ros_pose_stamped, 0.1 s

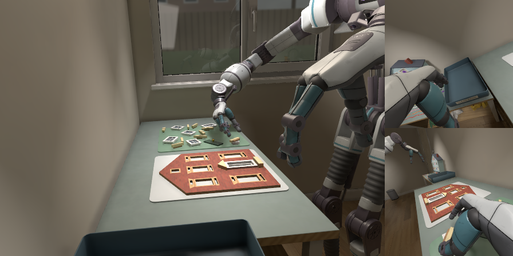R 446 -303 69, -34 55 -77, 84 54 2, 46, tips 22 13 154, 22 103 155, 9 54 93. L 672 483 282, 0 0 -100, -100 0 0, 119, tips 21 13 152, 30 -130 154, 6 -130 154. Base. Camera 977 780 418, -28 -92 -26, -95 30 -5
right_pose: {position: {x: 0.4460, y: -0.3031, z: 0.0693}, orientation: {x: -0.446, y: -0.827, z: -0.171, w: 0.297}}
right_gripper: {position: 0.0458}
right_thumb: {thumb_x: 0.0217, thumb_y: 0.0127, thumb_z: 0.1535}
right_index: {index_x: 0.0216, index_y: 0.1035, index_z: 0.1548}
right_middle: {middle_x: 0.0087, middle_y: 0.0542, middle_z: 0.0927}
left_pose: {position: {x: 0.6725, y: 0.4833, z: 0.2819}, orientation: {x: 0.707, y: -0.707, z: 0.000, w: 0.000}}
left_gripper: {position: 0.1190}
left_thumb: {thumb_x: 0.0214, thumb_y: 0.0135, thumb_z: 0.1519}
left_index: {index_x: 0.0300, index_y: -0.1296, index_z: 0.1536}
left_middle: {middle_x: 0.0058, middle_y: -0.1301, middle_z: 0.1545}
base: {forward: 0.0000, left: 0.0000, turn_left: 0.000}

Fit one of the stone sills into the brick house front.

right_pose: {position: {x: 0.4455, y: -0.3038, z: 0.0677}, orientation: {x: -0.479, y: -0.799, z: -0.195, w: 0.307}}
right_gripper: {position: 0.0459}
right_thumb: {thumb_x: 0.0216, thumb_y: 0.0124, thumb_z: 0.1535}
right_index: {index_x: 0.0218, index_y: 0.1037, index_z: 0.1547}
right_middle: {middle_x: 0.0087, middle_y: 0.0542, middle_z: 0.0931}
left_pose: {position: {x: 0.6726, y: 0.4833, z: 0.2819}, orientation: {x: 0.707, y: -0.707, z: 0.000, w: 0.000}}
base: {forward: 0.0000, left: -0.0001, turn_left: 0.000}
